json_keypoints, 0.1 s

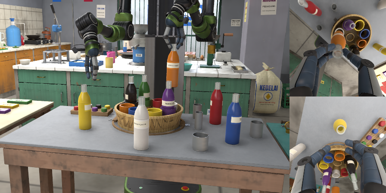R 513 -342 998, 0 1 -100, -90 -44 0, 36, tips 0 -27 145, 12 26 147, -12 26 146. L 393 16 1125, 0 1 -100, 53 -85 0, 14, tips 0 18 145, 12 -14 146, -12 -12 146. Base. Camera 1805 -100 1210, -97 -1 -23, -1 100 1
{"right": {"points": [513.3, -342.4, 1118.3, 538.5, -329.3, 998.4, 488.2, -353.9, 998.2], "thumb": [0.0, -27.0, 145.1], "index": [11.5, 26.2, 146.7], "middle": [-11.5, 26.1, 146.5]}, "left": {"points": [392.3, 15.5, 1244.8, 401.6, 1.7, 1124.7, 383.6, 30.6, 1124.8], "thumb": [0.0, 18.3, 144.7], "index": [11.5, -13.7, 146.0], "middle": [-11.5, -11.9, 146.4]}, "base": [0.0, 0.0, 0.000]}

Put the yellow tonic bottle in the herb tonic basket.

{"right": {"points": [517.1, -379.5, 1106.3, 542.9, -367.9, 986.4, 491.1, -389.4, 986.3], "thumb": [0.0, -26.9, 145.1], "index": [11.5, 27.1, 146.6], "middle": [-11.5, 25.5, 146.4]}, "left": {"points": [406.2, -50.9, 1230.2, 410.3, -60.2, 1110.2, 401.9, -42.1, 1110.1], "thumb": [0.0, 3.7, 138.9], "index": [11.5, -2.2, 141.2], "middle": [-11.5, 0.8, 140.8]}}
